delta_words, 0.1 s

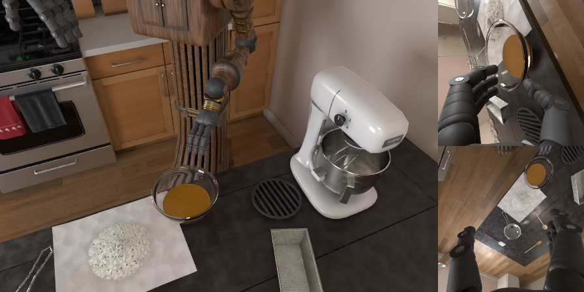R -374 288 648, 0 100 0, 93 0 -38, 126, tips 0 -75 145, 23 74 147, 0 74 147, -23 74 147. L -73 799 799, -26 64 -72, 22 77 60, 45, tips 0 32 145, 23 -31 146, 0 -31 146, -23 -31 146. Camera 961, 0 70 72, 100 0 0

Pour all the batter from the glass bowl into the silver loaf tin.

R right 0 L left 2 down 19 near 8 tipaway 0 close 8t500494499i500503500m500503500r500503500
